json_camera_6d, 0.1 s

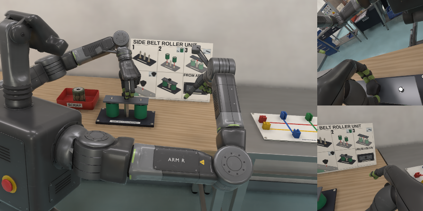R 133 -56 1007, -52 54 66, 54 -39 74, 96, tips 15 -10 124, 23 102 126, 7 104 125, -10 41 66, -21 39 60. L -135 -52 1125, -5 87 49, -43 -46 77, 35, tips 16 -21 124, 23 -70 125, 6 -72 125, -10 -42 56, -22 -41 51. Base. Camera 643, 5 -87 -49
{"right": {"position": [0.133, -0.056, 1.007], "rotation": [-0.657, -0.748, 0.091, 0.545, -0.389, 0.743], "gripper": 0.096, "thumb": [0.015, -0.010, 0.124], "index": [0.023, 0.102, 0.126], "middle": [0.007, 0.104, 0.125], "ring": [-0.010, 0.041, 0.066], "little": [-0.021, 0.039, 0.060]}, "left": {"position": [-0.135, -0.052, 1.125], "rotation": [-0.901, 0.174, -0.398, -0.432, -0.464, 0.773], "gripper": 0.035, "thumb": [0.016, -0.021, 0.124], "index": [0.023, -0.070, 0.125], "middle": [0.006, -0.072, 0.125], "ring": [-0.010, -0.042, 0.056], "little": [-0.022, -0.041, 0.051]}, "base": [0.000, 0.000, 0.000]}

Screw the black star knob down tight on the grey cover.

{"right": {"position": [0.134, -0.056, 1.007], "rotation": [-0.657, -0.749, 0.091, 0.545, -0.388, 0.743], "gripper": 0.096, "thumb": [0.015, -0.010, 0.124], "index": [0.024, 0.104, 0.125], "middle": [0.007, 0.105, 0.126], "ring": [-0.010, 0.041, 0.065], "little": [-0.021, 0.039, 0.060]}, "left": {"position": [-0.136, -0.053, 1.126], "rotation": [-0.614, 0.369, -0.698, -0.788, -0.341, 0.513], "gripper": 0.035, "thumb": [0.016, -0.020, 0.124], "index": [0.023, -0.070, 0.125], "middle": [0.006, -0.072, 0.125], "ring": [-0.010, -0.042, 0.057], "little": [-0.021, -0.041, 0.052]}, "base": [0.000, 0.000, 0.000]}
